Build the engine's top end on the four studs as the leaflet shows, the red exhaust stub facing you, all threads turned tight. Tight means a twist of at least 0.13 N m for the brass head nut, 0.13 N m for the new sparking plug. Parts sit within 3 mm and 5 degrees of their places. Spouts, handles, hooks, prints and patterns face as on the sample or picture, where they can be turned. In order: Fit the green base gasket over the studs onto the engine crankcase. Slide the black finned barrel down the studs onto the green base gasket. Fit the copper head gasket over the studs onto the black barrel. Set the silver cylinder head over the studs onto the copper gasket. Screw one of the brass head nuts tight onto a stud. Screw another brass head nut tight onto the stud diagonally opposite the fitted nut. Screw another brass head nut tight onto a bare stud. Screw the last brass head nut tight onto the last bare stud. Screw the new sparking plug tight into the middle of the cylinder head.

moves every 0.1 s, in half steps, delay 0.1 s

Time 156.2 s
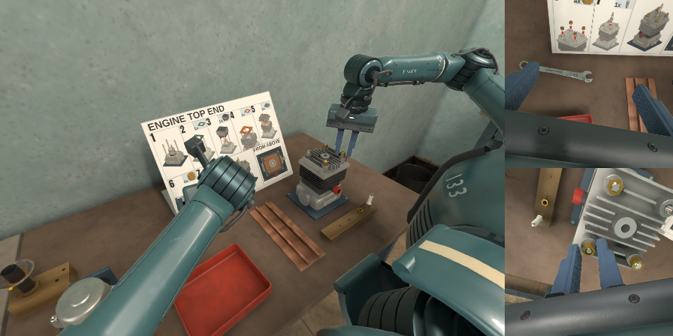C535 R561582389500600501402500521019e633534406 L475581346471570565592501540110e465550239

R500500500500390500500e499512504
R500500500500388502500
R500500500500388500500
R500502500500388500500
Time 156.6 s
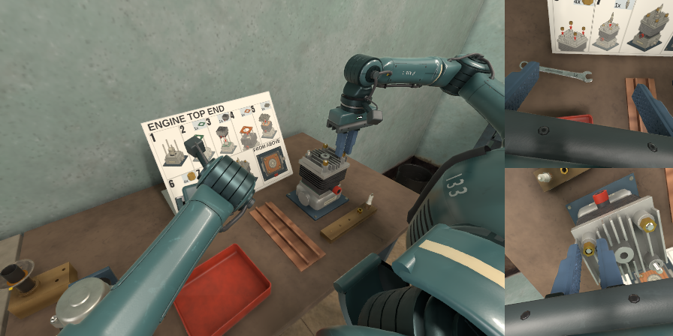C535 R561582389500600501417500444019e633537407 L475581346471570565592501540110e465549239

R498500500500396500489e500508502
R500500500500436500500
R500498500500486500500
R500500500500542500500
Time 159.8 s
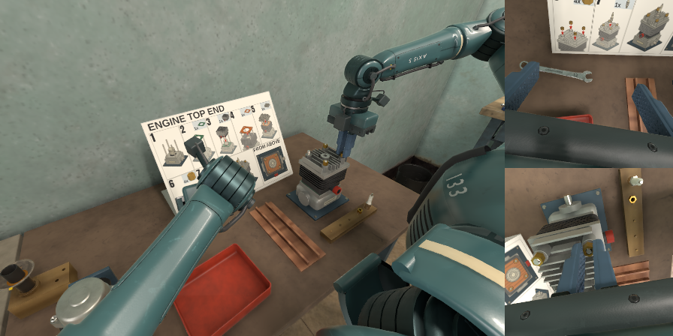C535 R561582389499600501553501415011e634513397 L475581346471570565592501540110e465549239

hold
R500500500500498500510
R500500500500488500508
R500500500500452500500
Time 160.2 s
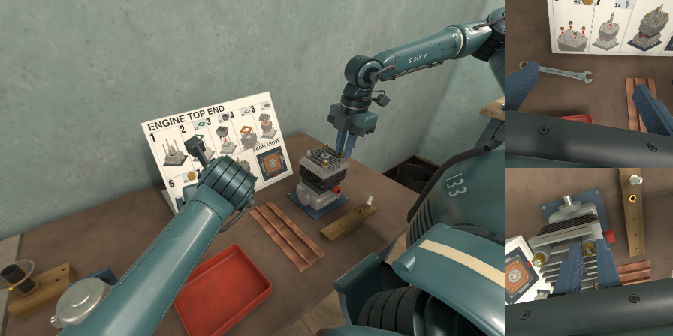C535 R561582389499600501553501415021e634513397 L475581346471570565592501540110e465549239

R500498500500414500500
R500498502500394500500
R500500500500388500500e501522513
R500502500500388500500
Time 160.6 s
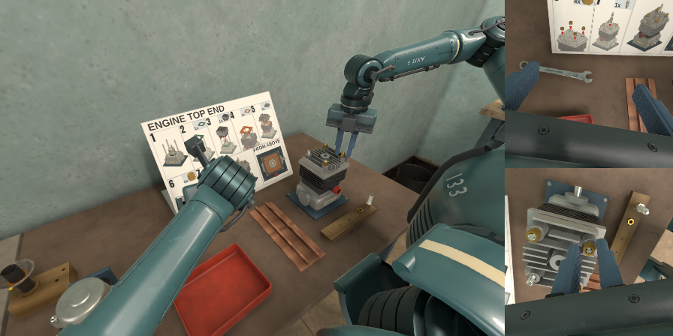C535 R561582389500600501596501471019e634518400 L475581346471570565592501540110e465549239

R500500500500388500500
R500500500500388500500
R500500500500390500500e500520508
R500500500498390501500
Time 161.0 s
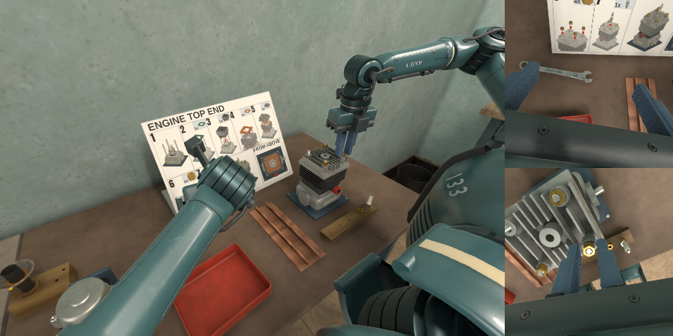C535 R561582389500600501587500549019e634522402 L475581346471570565592501540110e465549239

R500500500498388500500
R500500500500388500500e498518508
R500500500500388500500
R500500500500388502500
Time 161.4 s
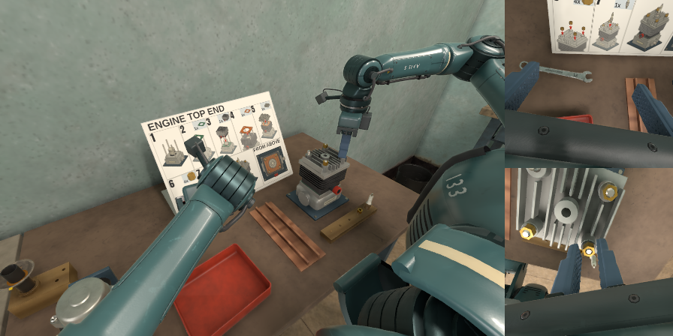C535 R561582389500600501525499597019e634527404 L475581346471570565592501540110e465549239

R500500500500390502500e500516506
R500500500500390500500
R500500500500388500500
R500500500498388500500
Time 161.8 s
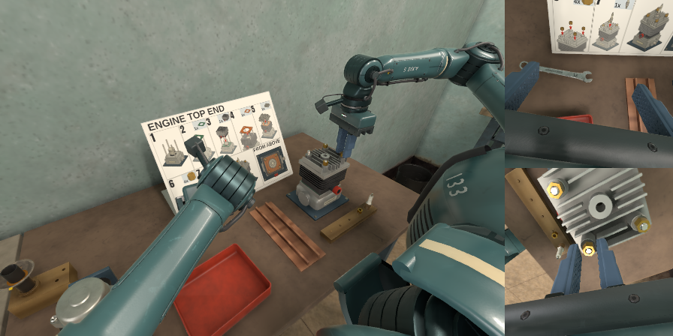C535 R561582389500600501456499590019e634529405 L475581346471570565592501540110e465549239

R500500500498388500500e499514504
R500500500500388500500
R500500500500390500500
R500500500500390500500
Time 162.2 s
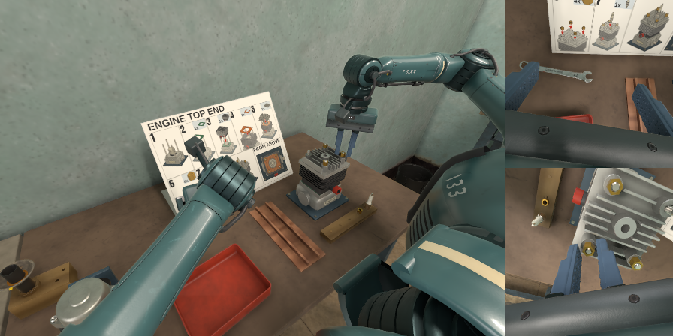C535 R561582389500600501405500530019e634533406 L475581346471570565592501540110e465550239

R500500500500388502500e497514503
R500500500500388500500
R500500500500388500500
R500500500498388500500e495514503
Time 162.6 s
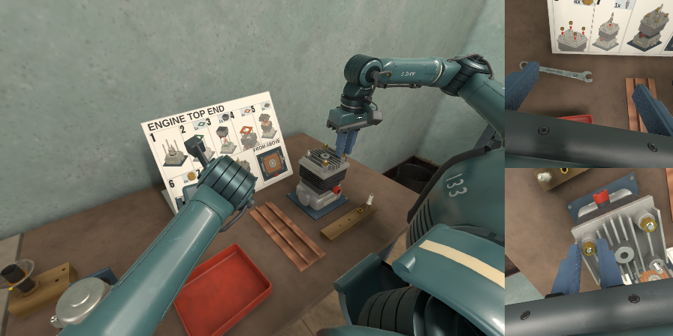C535 R561582389500600501412501453019e633536407 L475581346471570565592501540110e465549239

R500500500498396500489
R500500500500436500500
R500500500500486500500
R500500500500544500500
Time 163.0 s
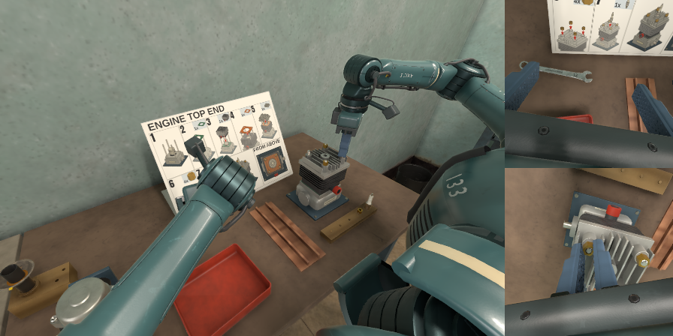C535 R561582389500600501451501413012e633539407 L475581346471570565592501540110e465549239

R500500500500586500500e503484497
R500500500502606500496
R500500500502612500500
R500500500500612500500
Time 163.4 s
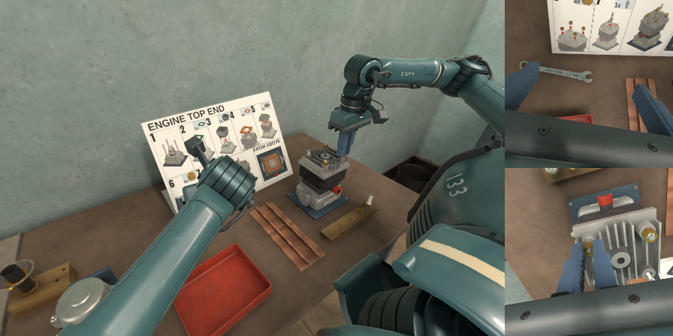C535 R561582389500600501407500464011e633536407 L475581346471570565592501540110e465549239

R500500500500612500500e501480494
R500500500500612498500
R500500500500612498500
R500500500500610500500
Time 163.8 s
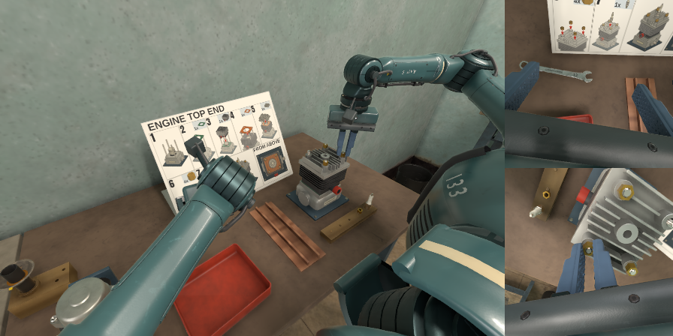C535 R561582389500600501410500543011e634533406 L475581346471570565592501540110e465549239

R500500500500610500500
R500500500500612500500e504478493
R500500500500612498500
R500500500500612498500
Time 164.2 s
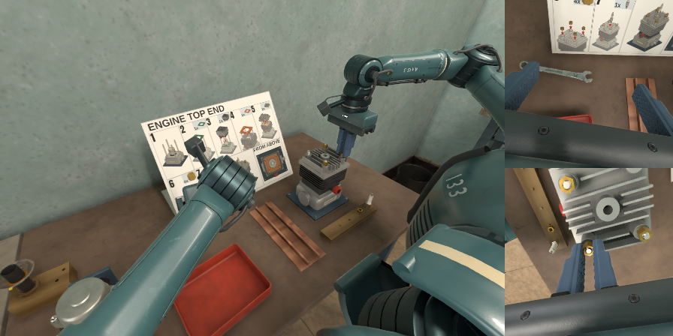C535 R561582389500600500468499595011e634529405 L475581346471570565592501540110e465550239

R500500500500610498500
R500500500502610500500
R500500500502612500500e501474490
R500500500500612498500
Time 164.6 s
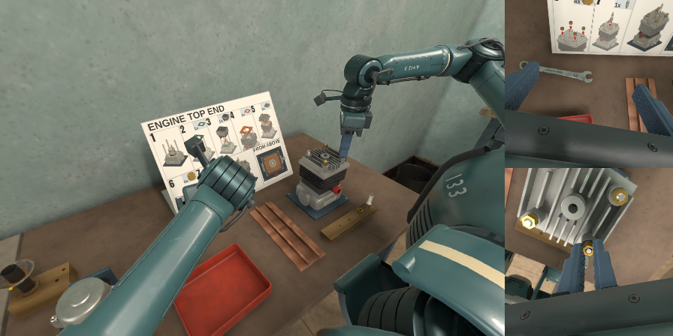C535 R561582389499600501546500589011e635526403 L475581346471570565592501540110e465549239

R500500500500612498500
R500500500500612498500
R500500500500612500500
R500500500500610500500e499474487
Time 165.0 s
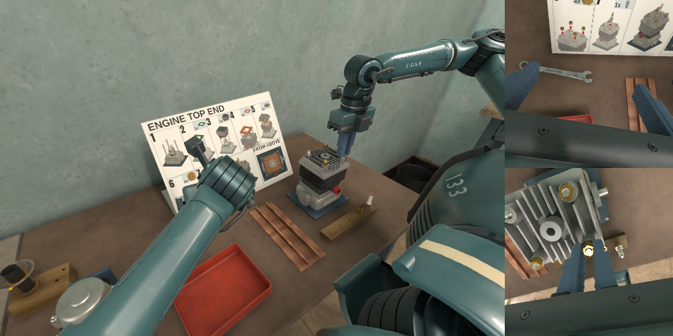C535 R561582389499600500596501528011e635522402 L475581346471570565592501540110e465549239

R500500500500610498500
R500500500500612498500
R500500500500612498500
R500500500500612498500
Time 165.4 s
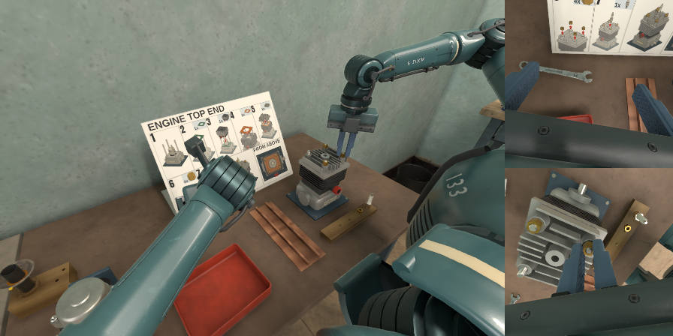C535 R561582389499600500591501459011e635517400 L475581346471570565592501540110e465549239

R500500500500604498500
R500500500500566500500
R500500500500526500500
hold
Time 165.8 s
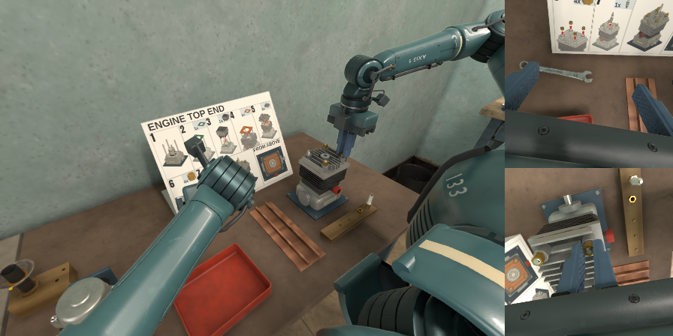C535 R561582389499600501553501415011e634514397 L475581346471570565592501540110e465549239

hold
R500500500500496500510
R500500500500488500508
R500500500500452500500e500504502
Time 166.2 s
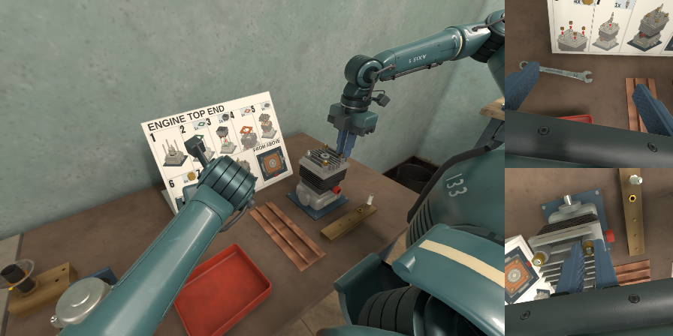C535 R561582389499600501555501417021e634514397 L475581346471570565592501540110e465549239

R500500500500414500500
R500500500500394500500
R500500500500390500500
R500500502500388500500
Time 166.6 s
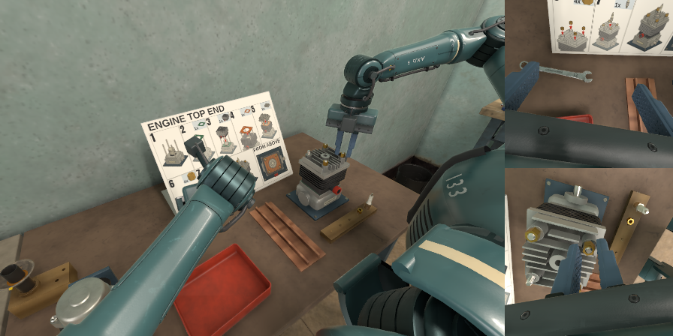C535 R561582389500600501596500471019e634518400 L475581346471570565592501540110e465549239

R500500500500388502500
R500500500500388502500e502520509
R500500500500388500500
R500500500500388500500
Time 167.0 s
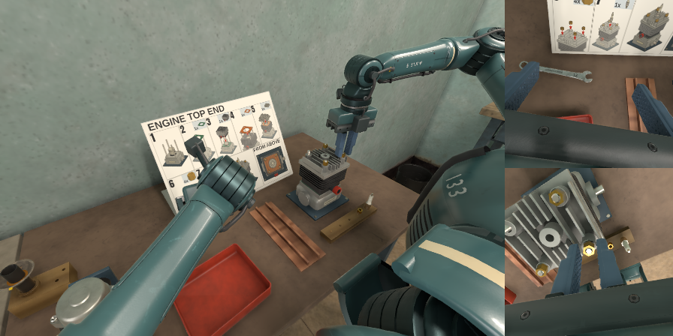C535 R561582389500600501587500549019e635523402 L475581346471570565592501540110e465550239

R500500500500390500500
R500502500500390500500e500516508
R500502500500388500500
R500500500498388500500
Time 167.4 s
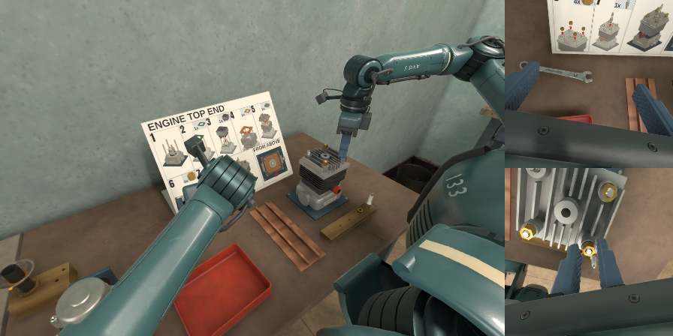C535 R561582389500600501525499597019e634527404 L475581346471570565592501540110e465549239

R500500500498388500500
R500500500500390502500e501514504
R500500500500390502500
R500500500500388500500
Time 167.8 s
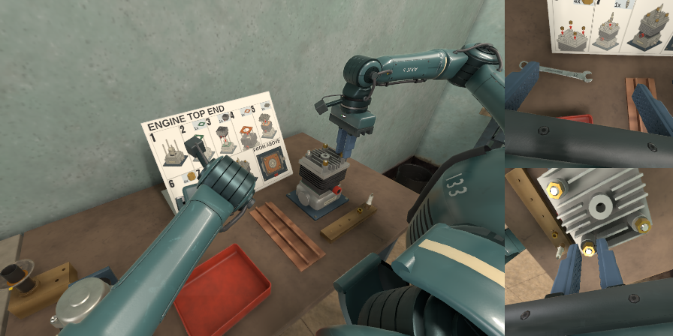C535 R561582389500600501448499585019e634531405 L475581346471570565592501540110e465549239

R500500500500388500500
R500500500500388500500e497514503
R500500500498388500500
R500500500498388500500
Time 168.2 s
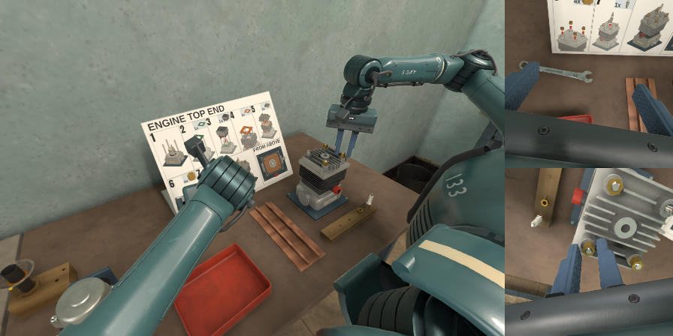C535 R561582389500600501402500521019e633534406 L475581346471570565592501540110e465550239

R500500500500390500500e499514504
R500500500500390500500
R500500498500388500500
R500502500498388501500e500510502
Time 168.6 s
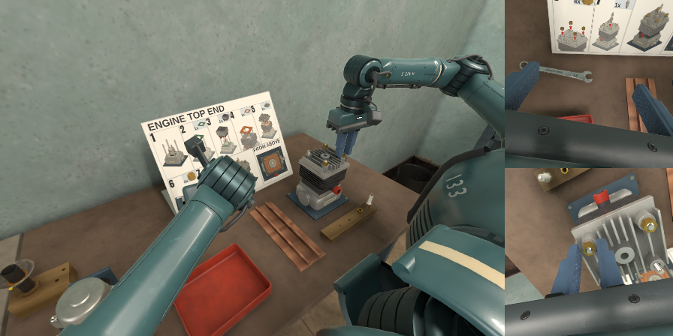C535 R561582389500600501412501453019e633537407 L475581346471570565592501540110e465550239

R500500500500396500489
R500500500500436500500
R500500500500484500500
R500500500500542500500
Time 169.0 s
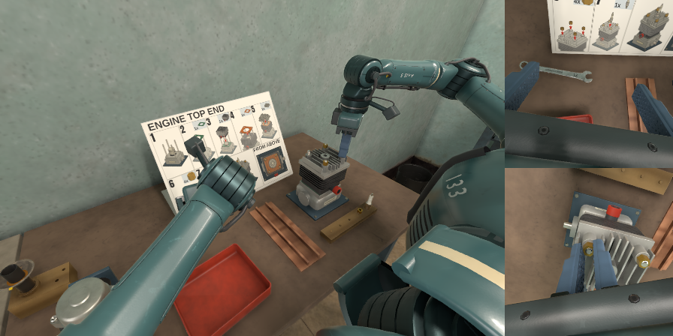C535 R561582389500600501452501412012e633539407 L475581346471570565592501540110e465550239

R500500500500588500500
R500500500500608500496
R500500500500612500500
R500500500500612500500e503478495
